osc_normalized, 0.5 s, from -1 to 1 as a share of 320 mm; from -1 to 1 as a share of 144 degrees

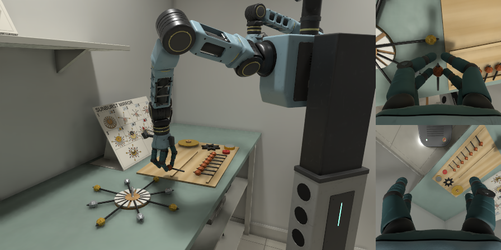R 322 40 443, 0 0 -100, 0 100 0, 112, tips 19 -66 131, 19 66 131, -19 66 131, -19 -66 131. L 215 473 76, 8 -10 -99, 63 -77 13, 7, tips 19 12 130, 19 -11 129, -19 -18 131, -19 17 131. Base. Camera -693 732 464, 91 -35 -24, -36 -93 1

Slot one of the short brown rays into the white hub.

[0.000, 0.000, 0.000, 0.000, 0.000, 0.000, -1.00, 0.000, 0.000, 0.000, 0.000, 0.000, 0.000, 0.000, 0.000, 0.000, 0.000, 0.000, 0.000, 0.048, 0.407, -0.073, 0.034, 0.019, -0.080, 0.98, 0.000, 0.006, 0.000, 0.000, -0.006, 0.000, 0.000, -0.005, 0.000, 0.000, 0.007, 0.000, 0.000, 0.000, 0.000]
